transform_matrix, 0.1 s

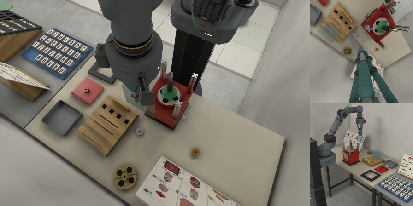R 595 45 339, 1 -4 -100, -100 3 -2, 7. Base. Camera 755 191 754, -35 -21 -91, -50 86 -1
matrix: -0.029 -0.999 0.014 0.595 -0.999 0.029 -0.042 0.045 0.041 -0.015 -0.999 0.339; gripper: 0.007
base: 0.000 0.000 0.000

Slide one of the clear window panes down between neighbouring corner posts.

matrix: -0.017 -1.000 0.001 0.559 -0.999 0.017 -0.048 0.070 0.048 -0.002 -0.999 0.365; gripper: 0.000
